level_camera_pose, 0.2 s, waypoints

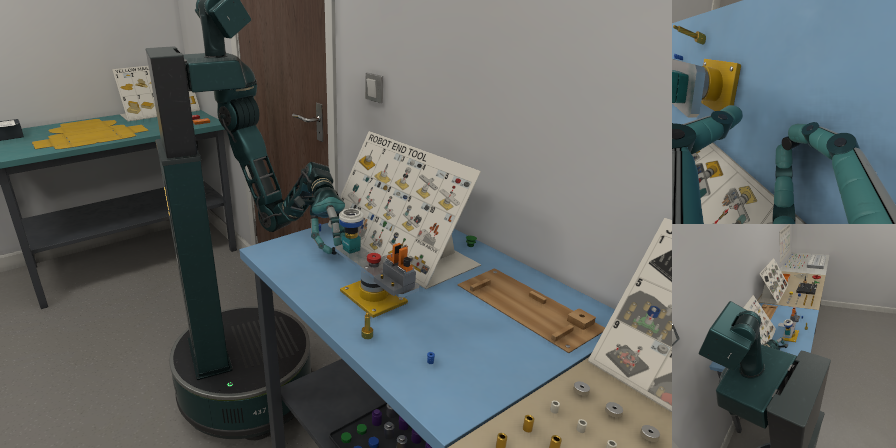R -17 646 1192, 16 75 -64, -17 66 73, 42, tips 0 -56 152, 12 7 153, -15 9 155. Base. Camera 1529, -1 44 90, 100 2 0
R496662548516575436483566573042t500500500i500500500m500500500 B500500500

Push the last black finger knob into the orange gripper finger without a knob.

R496662548516575436483566573027t500500499i497499499m503498499
